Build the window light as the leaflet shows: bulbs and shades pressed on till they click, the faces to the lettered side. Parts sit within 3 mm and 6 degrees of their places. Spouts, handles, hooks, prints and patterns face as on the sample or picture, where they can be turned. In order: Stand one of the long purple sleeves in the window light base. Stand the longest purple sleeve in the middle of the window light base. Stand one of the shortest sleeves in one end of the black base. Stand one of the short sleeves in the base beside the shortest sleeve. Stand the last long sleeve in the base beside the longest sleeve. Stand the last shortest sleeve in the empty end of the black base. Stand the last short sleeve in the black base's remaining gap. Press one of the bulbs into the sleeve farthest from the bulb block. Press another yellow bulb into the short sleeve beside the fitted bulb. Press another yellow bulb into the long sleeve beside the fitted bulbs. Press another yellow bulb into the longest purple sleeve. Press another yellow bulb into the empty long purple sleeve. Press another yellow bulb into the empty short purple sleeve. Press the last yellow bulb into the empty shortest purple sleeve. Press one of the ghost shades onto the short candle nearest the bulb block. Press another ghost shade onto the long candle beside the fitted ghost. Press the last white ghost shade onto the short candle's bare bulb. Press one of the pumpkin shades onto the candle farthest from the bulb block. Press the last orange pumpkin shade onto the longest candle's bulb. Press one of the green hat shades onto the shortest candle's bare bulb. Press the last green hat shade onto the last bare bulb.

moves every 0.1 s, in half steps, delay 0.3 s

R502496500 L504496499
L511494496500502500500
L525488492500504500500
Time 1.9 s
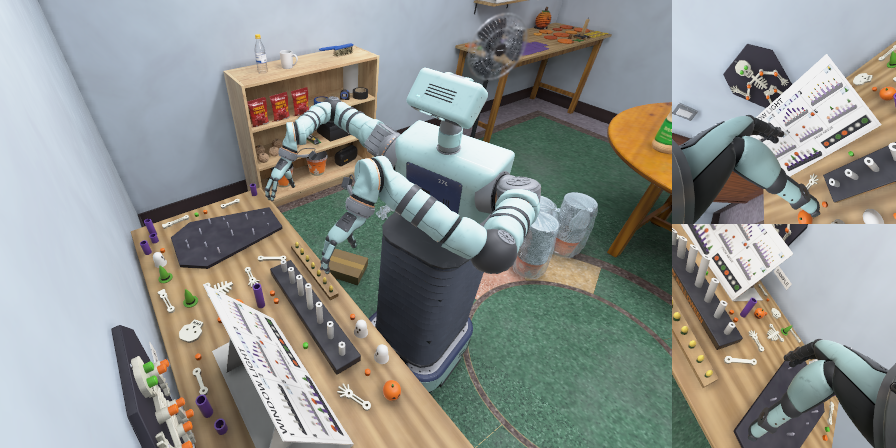C540 R450686514500600500432500427081t513490603i518589604m503590605e495650600 L499654404500600500568500573081t513510603i518411604m503410605e577635388

L544490484500506502500
L563500475500508502500
L578510468500510500500
L589518464500512498500e583536463
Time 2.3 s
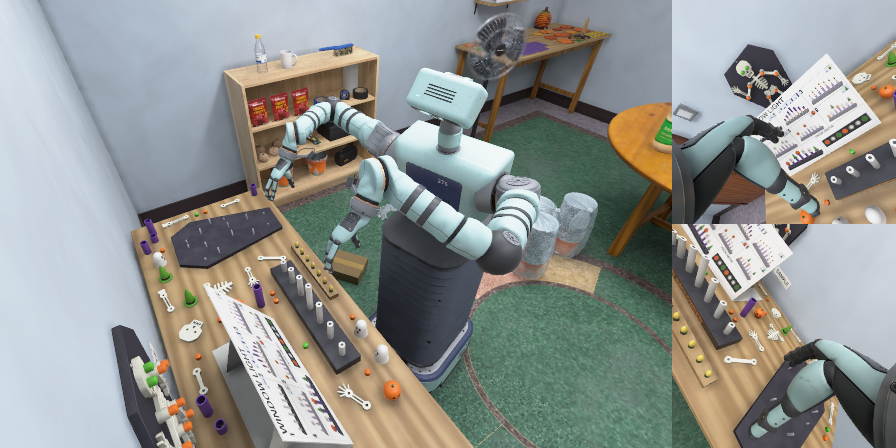C540 R450686514500600500432500427081t513490603i518589604m503590605e494650600 L503653402500600500570500571081t513510603i518411604m503410605e582635385

R504496501 L595522461500514498500
L596524459502514498500
L597524461502514498500
L595524461500514500500e606542492
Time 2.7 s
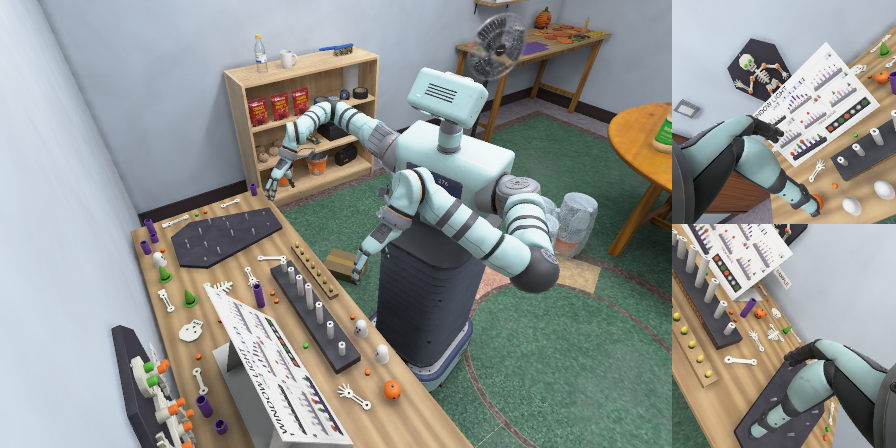C540 R450686514500600500432500427081t513490603i518589604m503590605e495650600 L522657394499600499576501564081t513510603i518411604m503410605e601642377

L595524461500514500500e608542501
L596524459500514498500e610538511
L596524459500514498500
L597526461502514498500
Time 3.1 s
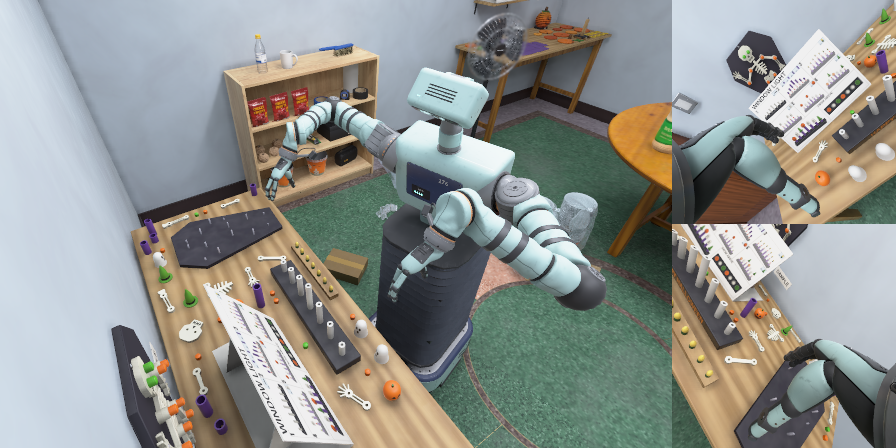C540 R451686514500600500432500427081t513490603i518589604m503590605e495650600 L542662386499600500583501556081t513510603i518411604m503410605e625650375

L597524461502514498500e611522541
L595524461500512498500e597530546
L587526462500512498500e577544543
L575526466500512498500e553550537
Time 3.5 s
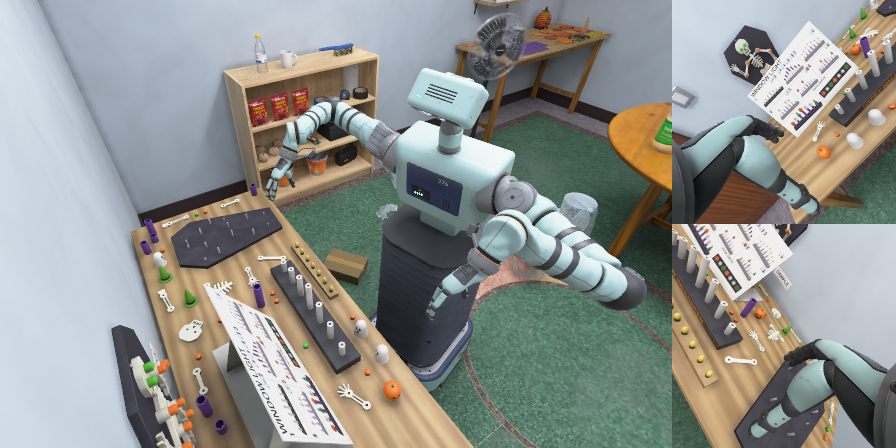C540 R451686514500600500432500427081t513490603i518589604m503590605e495650600 L563668377499600500589500546081t513510603i518411604m503410605e651656382

R500498500 L557526476500508498500
L538526485500506498500
L521518492
hold
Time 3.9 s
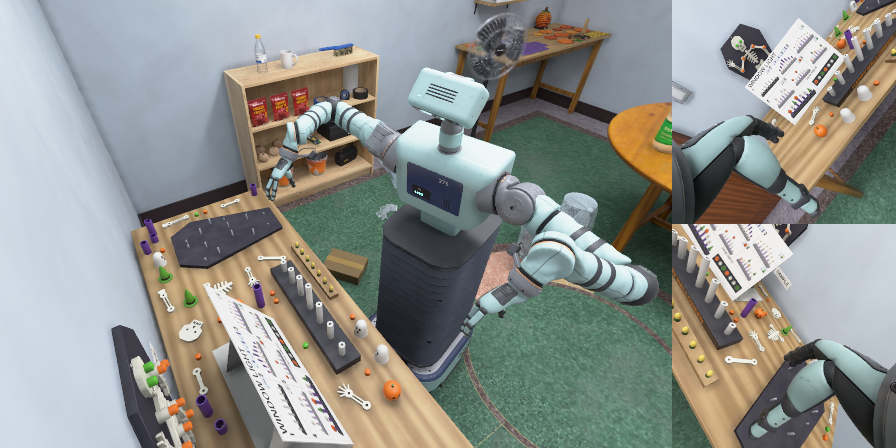C540 R451686514500600500432500427081t513490603i518589604m503590605e494650600 L579674370499600500592501539081t513510603i518411604m503410605e663666390

hold
L502498502
hold
B501499500
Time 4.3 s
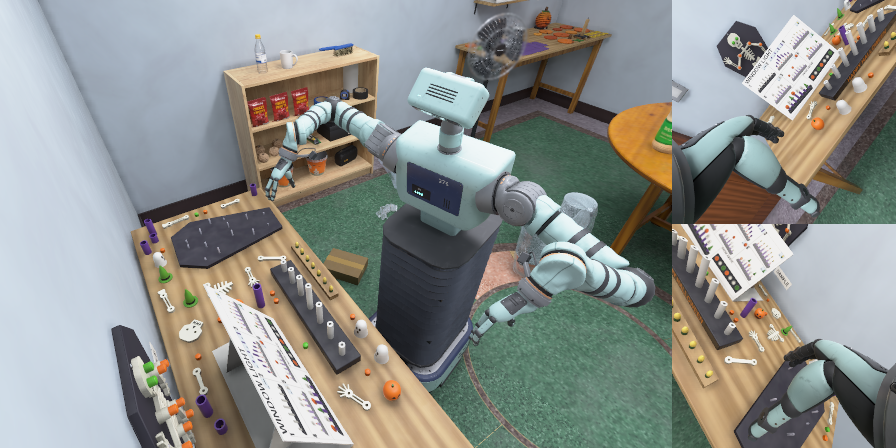C540 R451686514500600500432500427081t513490603i518589604m503590605e494650600 L581677369500600500593500537081t513510603i518411604m503410605e665669392

B504494500
B511485500
B519474500
B525465500
B530458500
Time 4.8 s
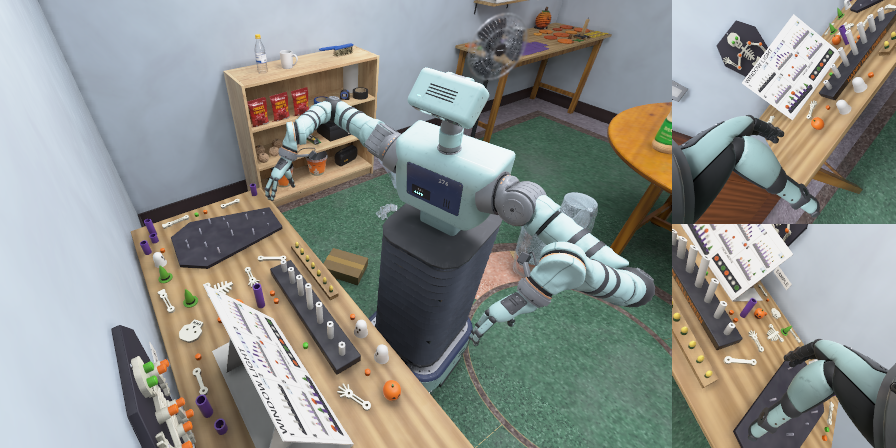C540 R450685514500600500432500427081t513490603i518589604m503590605e490649600 L580677369500600500593500538081t513510603i518411604m503410605e661669392

B534453500
B536450500
B536450500
B535452500
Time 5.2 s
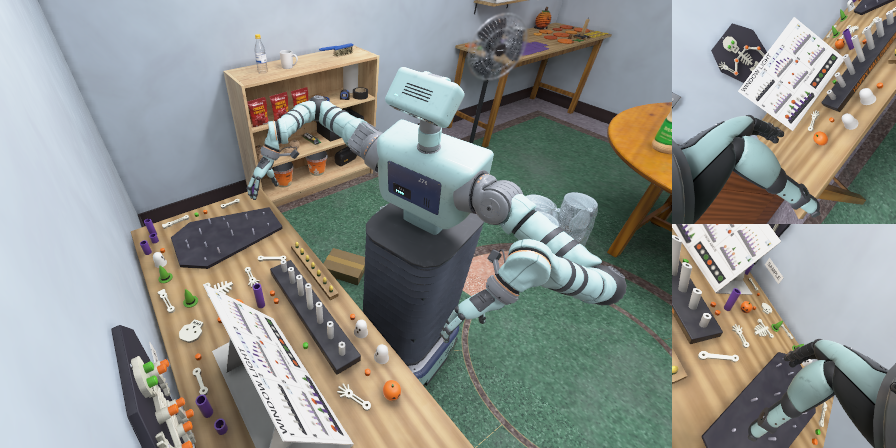C540 R428686517500600500432500427081t513490603i518589604m503590605e469650603 L559677372500600500593500538081t513510603i518411604m503410605e639669395

B532455499
B528462499
B522470500
B515479500
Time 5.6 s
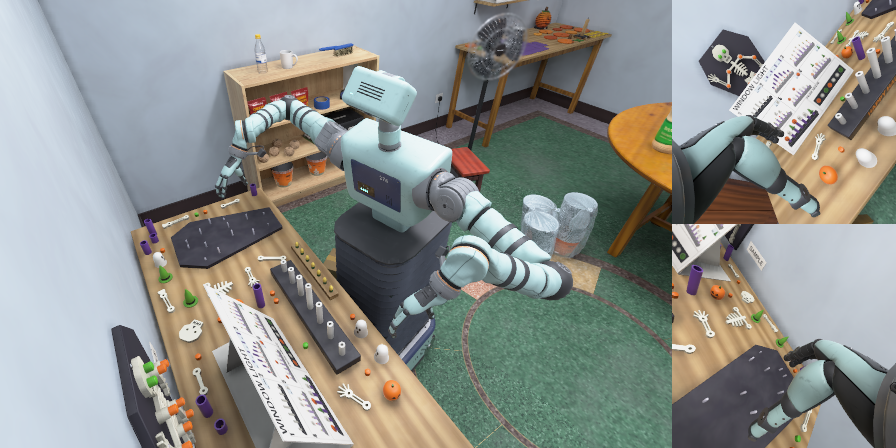C540 R401686520500600500432500427081t513490603i518589604m503590605e443650606 L532677375500600500593500538081t513510603i518411604m503410605e613669398

B508489500
hold
hold
hold
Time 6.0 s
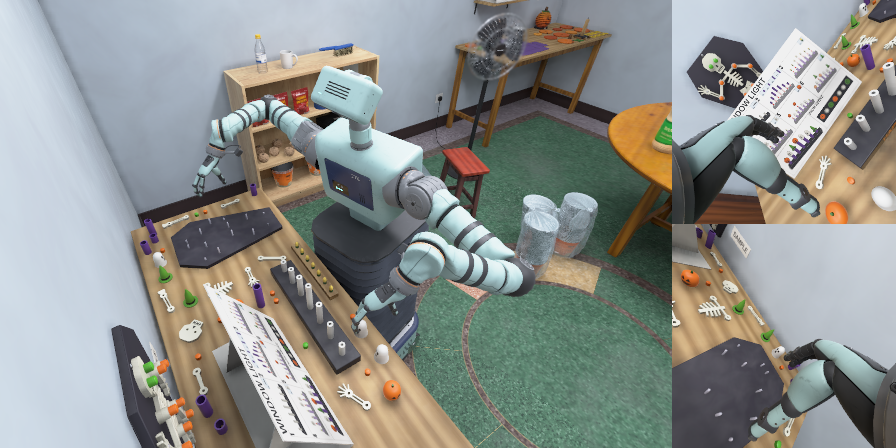C540 R386687523501600500432501427081t513490603i518589604m503590605e431650608 L517677377501600500593499537081t513510603i518411604m503410605e601669400

hold
hold
hold
hold
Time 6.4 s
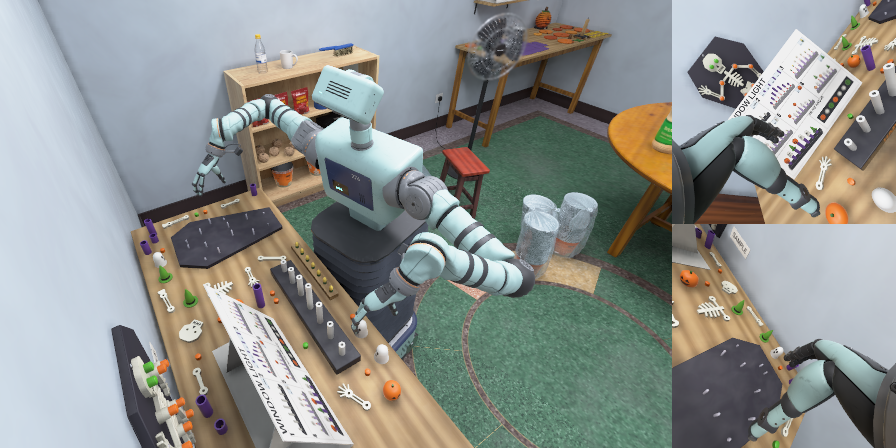C540 R388686522500600500432500427081t513490603i518589604m503590605e431650608 L518677377500600500593500537081t513510603i518411604m503410605e601669400

hold
hold
hold
Ri501500500m501500500
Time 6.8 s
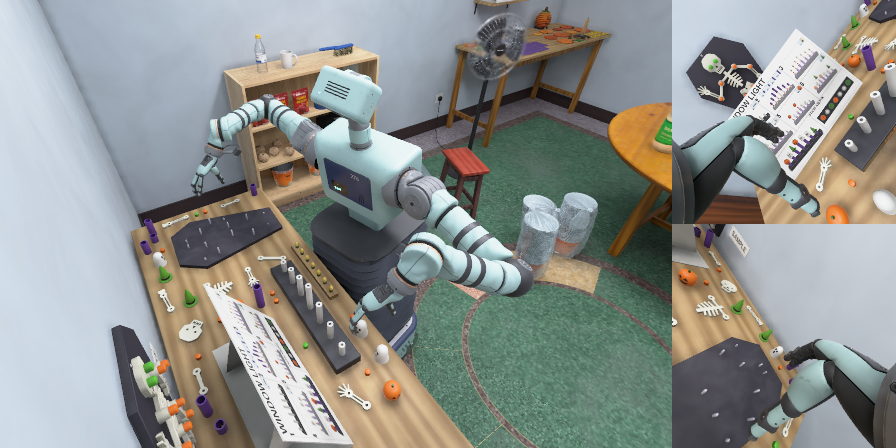C540 R387686522500600500432500427081t513490603i518589604m503590605e431650608 L517677377500600500593500537081t513510603i518411604m503410605e601669400

Ri502500500
Rm502500500
hold
hold
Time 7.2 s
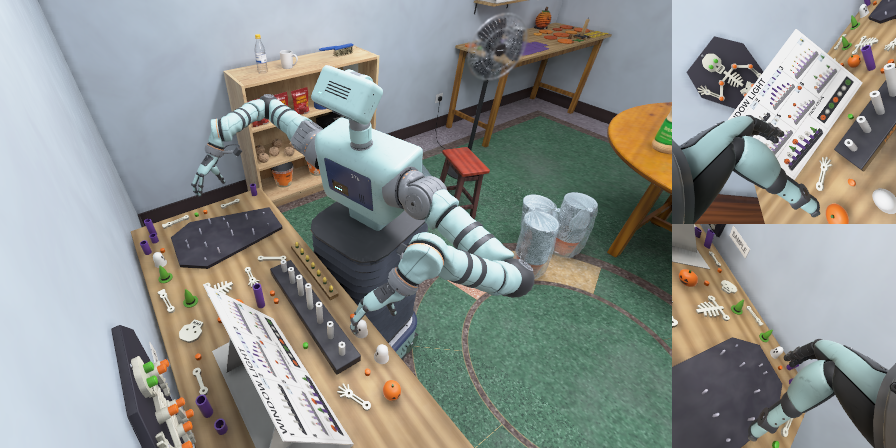C540 R387686522500600500432500427081t513490603i519589604m504590605e431650608 L517677377500600500593500537081t513510603i518411604m503410605e601669400

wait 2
R487492508t500503501i500494501m500497500
R473490517t500508501i500488501m500491500
R456498526t500511501i500486501m500488500
R439512533t500512500i500488500m500488500
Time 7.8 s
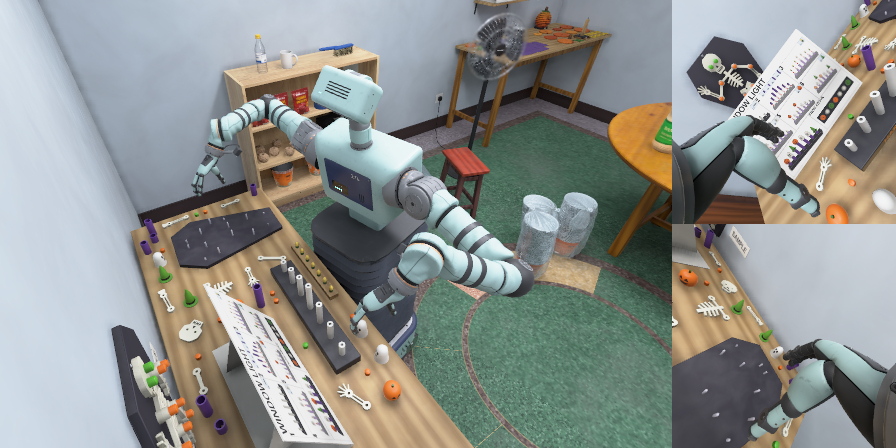C540 R386686523500600500432500427081t513490603i520587605m505589605e431650608 L518677377500600500593500537081t513510603i518411604m503410605e601669400

R425524537t500511500i500496500m500489500
R415530537t500504500i500496500m500495500
R410534530t500501500i500501500m500499500
R406536521t500513499i500493499m500495499
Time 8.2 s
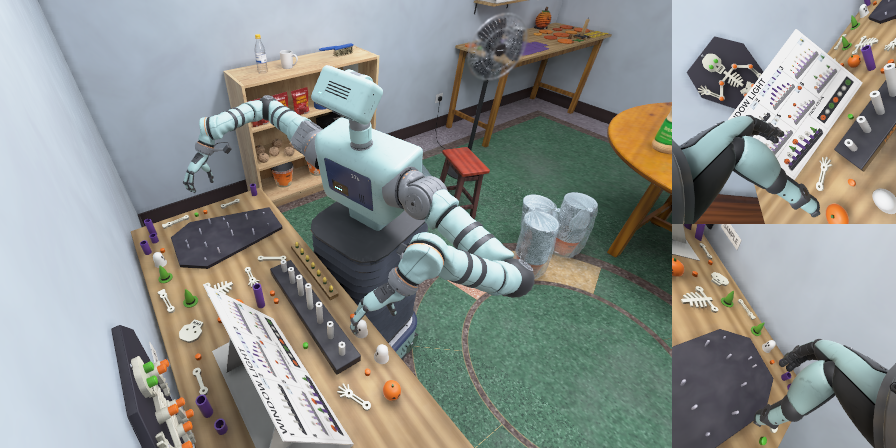C540 R373688529501600500432501427058t513504605i520572606m505575605e430651607 L518677377500600500593500537081t513510603i518411604m503410605e601669400

R406536508t500502500i500499500m500498500
R408536498t500512499i500494500m500493499
R419530488t500496500i500502500m500501500
R428522484
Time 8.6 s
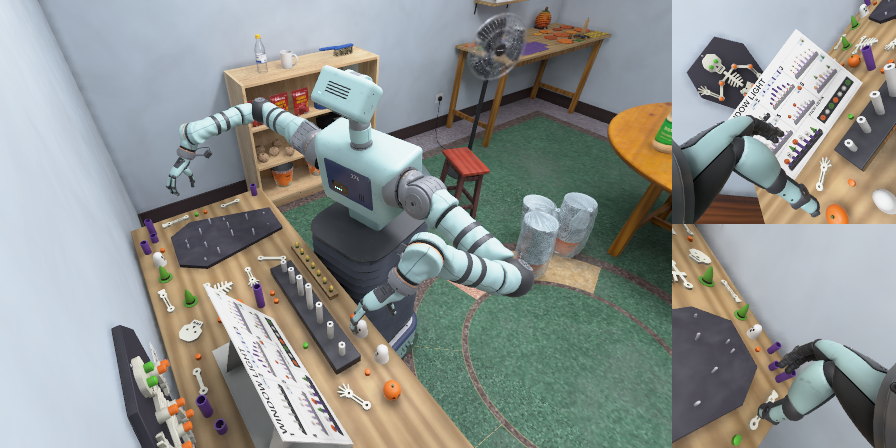C540 R352697534501600500432501427045t513512604i520569605m505570605e421650600 L517677377500600500593500537081t513510603i518411604m503410605e601669400

R432518483e455540453
R426524472499502504500e451592442
R422534459t500499500
R429536456500500502500
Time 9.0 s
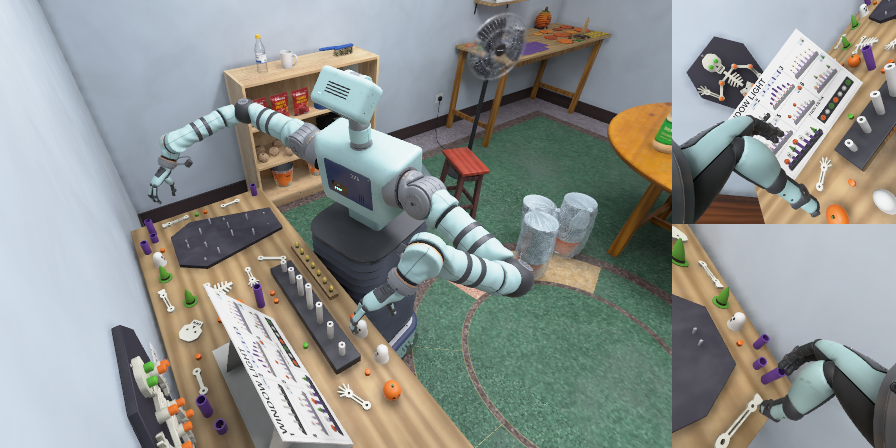C540 R335703531501600500432501427049t513509604i520570605m505571605e410650588 L517677377500600500593500537081t513510603i518411604m503410605e601669400

R446536461
R472534477
R490528492
R500514498
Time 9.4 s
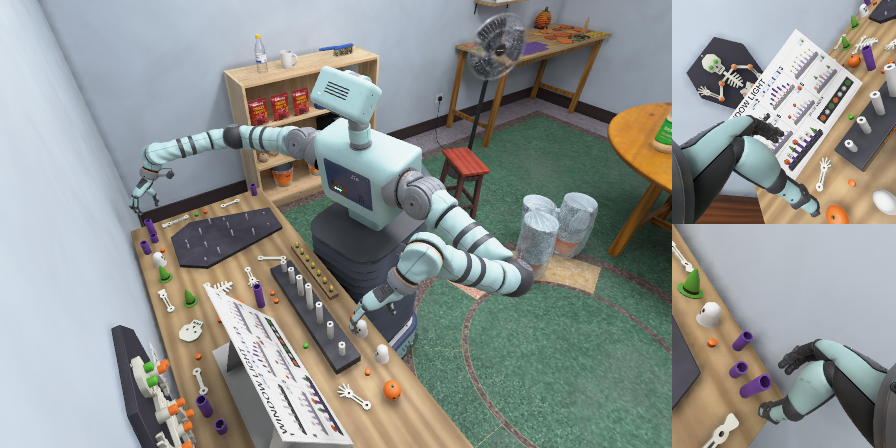C540 R320712523501600499432500427050t513508604i520571605m505571605e401666570 L517677377500600500593500537081t513510603i518411604m503410605e601669400

hold
hold
hold
hold
